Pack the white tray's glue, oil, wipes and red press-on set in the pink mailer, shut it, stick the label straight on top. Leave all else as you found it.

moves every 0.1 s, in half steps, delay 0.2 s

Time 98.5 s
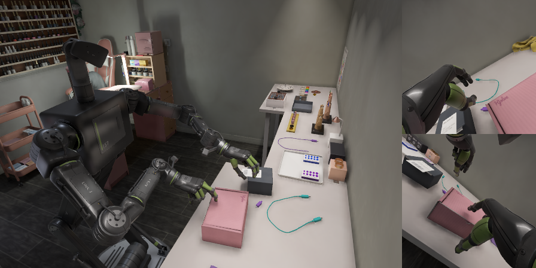C527 R498670437539591488588459474096t515490624i523599626m506604625r490540566l478539559e431637376 L545655452541585467422551535034t515476624i524427625m506427625r490460565l478461559e478625548

R500498500
hold
B498500505
B493499518
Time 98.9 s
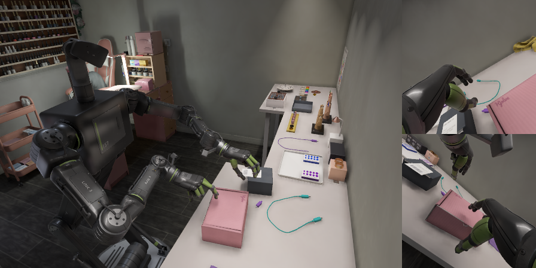C527 R498668437539592488588460474096t515490624i523604625m506604625r490540566l478539559e432636376 L545654452543584468422553535040t515480624i524426626m506425625r490460566l478461559e478625548

B486497536
B480495550
B477494556
L494496500 B479495553
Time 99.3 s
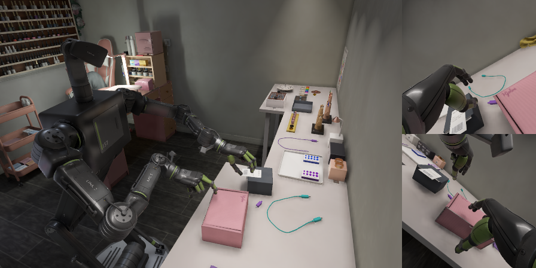C527 R496668446539592491590460481096t515490624i523604625m506605625r490540566l478539559e434636379 L542655464545585471420552529040t515480624i524426626m506425625r490460566l478461559e471625554

B483496543
B490497527
hold
hold
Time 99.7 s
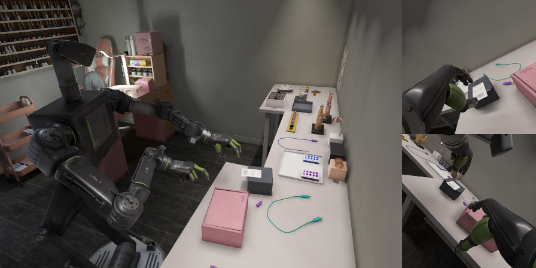C527 R489668463541591497591459495096t515490624i523604625m506605625r490540566l478539559e438636388 L531654488549584478417553517040t515480624i524426626m506425625r490460566l478461559e447625566

hold
hold
hold
hold
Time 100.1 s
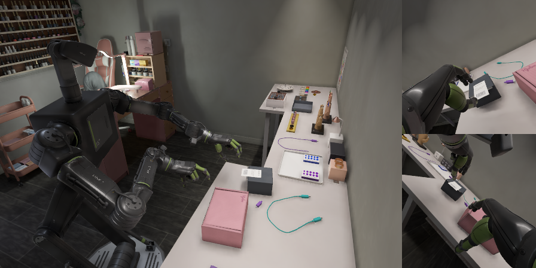C527 R490668463540592497591460495096t515490624i523604625m506605625r490540566l478539559e439636389 L533655489549585478416552516040t515480624i524426626m506425625r490460566l478461559e445625567

hold
hold
hold
hold
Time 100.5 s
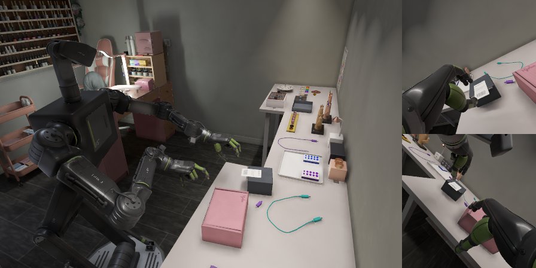C527 R489668463540591497591460495096t515490624i523604625m506605625r490540566l478539559e439636389 L532654489549584478417553516040t515480624i524426626m506425625r490460566l478461559e445625567

R509494471499490504500t500511501i500489501m500490500 L503510497503500495500
R521490443498478509500t500514501i500486501m500488500 L511524495503498489500
R531488424497470511500t500513500i500488500m500488500 L520534489504496484500
R535488417497466513500t500509499i500491499m500488500e470434398 L524540488506496484500
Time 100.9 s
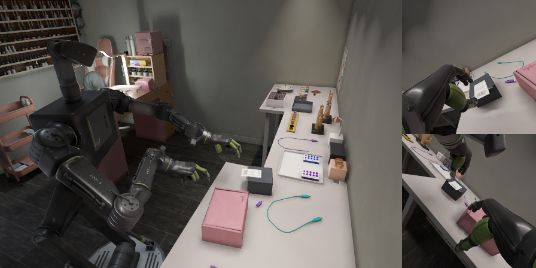C527 R491668459538592499592462500088t515495625i523598626m506600625r490540566l478539559e438635386 L533656489551583479418554517040t515480624i524426626m506425625r490460566l478461559e445626567

R535488415497466513500t500510499i500490499m500488500e469426409 L521540493508496484500
R533488416497466513500t500514500i500488500m500488500 L517534496507498486500
R533488418495466514500t500513500i500487500m500488500 L519530495
R534488420497466513500t500511500i500489500m500488500 L521528495
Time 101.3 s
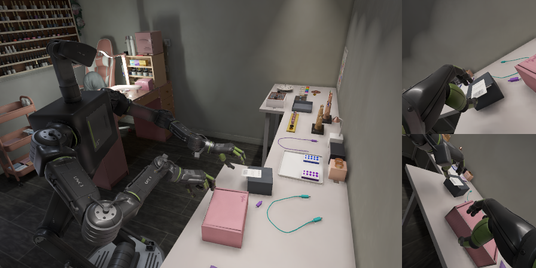C527 R498666441529596505592471525060t515509624i523584625m506584625r490540566l478539559e432621365 L539665487561578485424563517040t515480624i524426626m506425625r490460566l478461559e443635560

R533490426497468513500t500501500i500499500m500499500 L517522496
R530490431497470511500t500505499i500497499m500497499r500500498l501500499 L514512497t500499500i500503499m500501500
R527490436499472511500t500502500i500498500m500497500r500500501l501500501 L508506500500498498500t500488500i500512499m500512500
R524492440499474511500r500500501 L504502501i500511500
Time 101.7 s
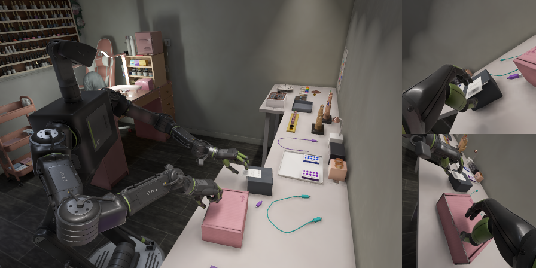C527 R505664424517598508586481548039t515520624i523574625m506574625r490540566l478539559e426607354 L543671486562577485425564518040t515480624i524426626m506425625r490460566l478461559e444639554

R525492442496474509500i500500501m500499500r500500501l500500501 L502500500t500499500i500501500m500501500
R528494437497470511500t500501500i500499500m500499500 Lt500495499i500503499m500502499r500500499
R529496433497468513500t500504500i500498500m500498500r500500499 Lt501490497i499506498m500504498r500500497l501499498
R530496431497466511500t500501500i500499500m500499500 Lt500499500i500502500m500502500r500500501l501500501
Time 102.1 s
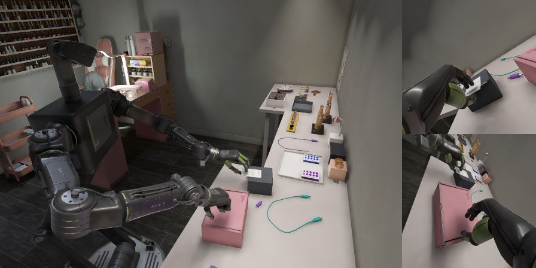C527 R511662409509599508576488564034t515522624i523571625m506571625r490540566l479539560e426599352 L545672486563576486426564517024t515472624i524434625m506433625r490460566l478461559e444640552

R532496430497466511500r500501500 Lt500502501i500498501r500500501
R526496440497470511500m500501500r500500501 L499498502i501497501m500499501r500500502
R521496453498478507500 Lt500499500i500501500
R511496470497486503500 Lt501492498i499504499m500504499r500500498l500500498
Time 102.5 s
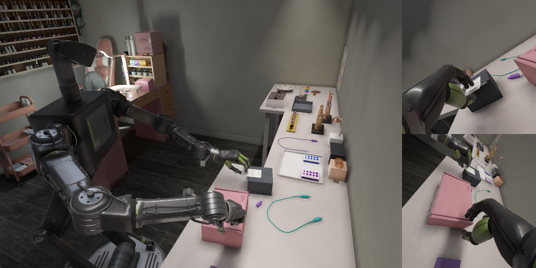C527 R518662393497600507559496581031t515524624i523570625m506570625r490540566l479539560e432604359 L545672485563576486426564517019t515470624i524436625m506435625r490460566l479461560e444639552

Lt500499500i499500500m500499500r499500500l500500499
R498496499498500500500 Lt500496499i500501499m500502499r500500499
Lt499504501i501499501m500500501r500500501
Lt499499501i501503501m500504501l500500501
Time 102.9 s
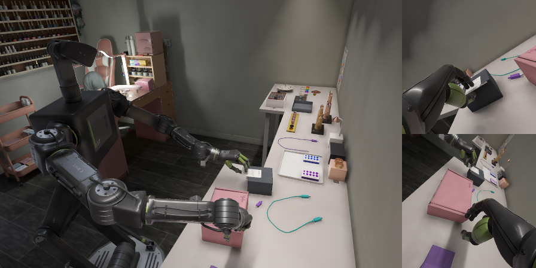C527 R520662388494600506551498586032t515524624i523570625m506570625r490540567l479539560e439605366 L545672486563576486426564517014t516466623i523438625m506437625r490460565l479461559e444640552

hold
Lt500497501i500505500m500505500
Lt500495500i500506500m500506500
Lt500495500i500506500
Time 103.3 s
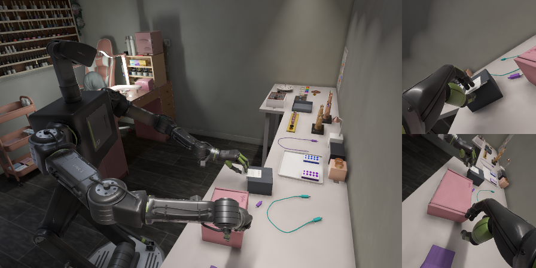C527 R520662388494600506551498586032t515524624i523570625m506570625r490540567l479539560e439604366 L545672486563576486425564517012t515466624i524440626m506440626r490460566l479461560e444640552

Lt500494500i500506500m500505500
Lt500495500i500505500m500505500
Lt500498499i499503499m500502499
Lt501492497i498505498m500503498r500500499l500500499
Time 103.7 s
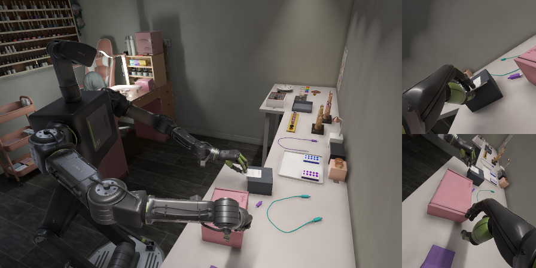C527 R520662388494600506552498586032t515524624i523570625m506570625r490540567l479539560e439604366 L545672486563576486426565517002t515462625i524446626m506445626r490460566l478461560e444640552

Lt502487494i498507496m499505496r500500497l501500497
Lt502484494m499506497
Lr500500497l501499497
L496492501t502489496i498508496m500506497r500500497l501499497
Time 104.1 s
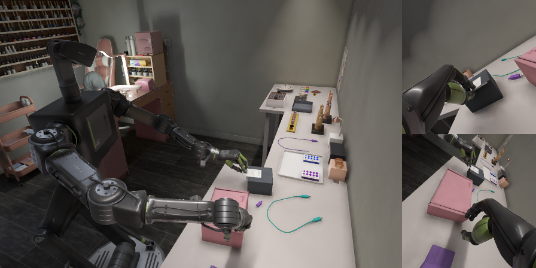C527 R520662388494600506552498586032t515524624i523570625m506570625r490540567l479539560e439604366 L545672485563576486426565517000t515460624i524447626m506447625r490460564l479461558e444639552

L494482501e508484508
L490456502i497509497r500500497l500500498
L487430505t501491497r500500497l500500498
L489416505
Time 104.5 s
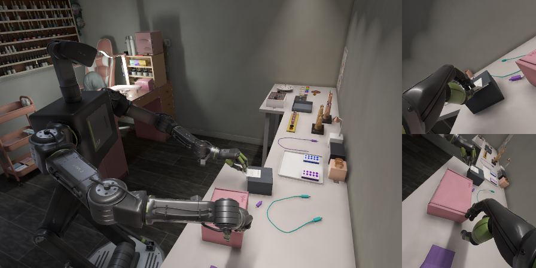C527 R520662388494600506552498586032t515524624i523570625m506570625r490540567l479539560e439604366 L544669485563576486426565517000t515457623i524447625m506447625r490460561l479460555e445638553

L490416502t501494498i498506498m500505498r500499497l500499498
L492440502t501495498i499505498m500504498e514466515
Le508480506
Lm499503498r500499499l500499499
